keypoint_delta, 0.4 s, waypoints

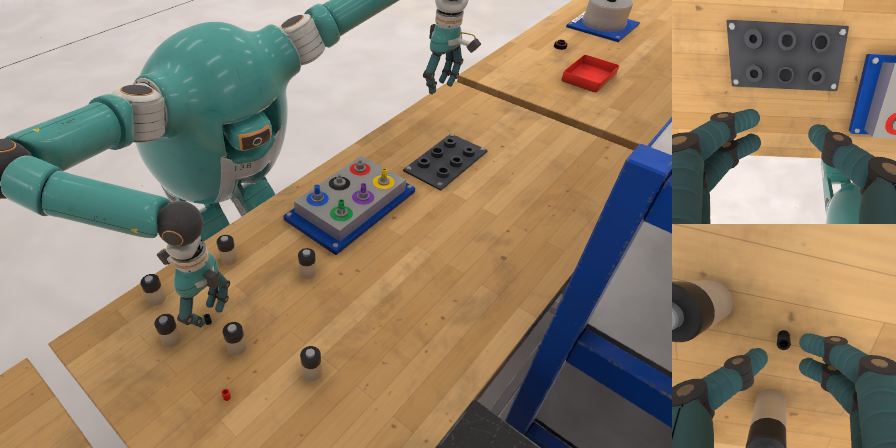R -258 801 592, 0 100 1, 48 0 88, 26, tips 0 -22 145, 12 21 147, -12 20 147. L 243 629 1139, 0 100 1, -69 0 -73, 40, tips 0 29 145, 12 -28 147, -12 -27 146. Base. Camera 1700, -1 70 72, 100 2 0

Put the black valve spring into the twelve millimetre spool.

R500520501503499506496499492t500504501i500497500m500497500 L500500500497500497503500504t500500500i500500500m500500500 B500500500
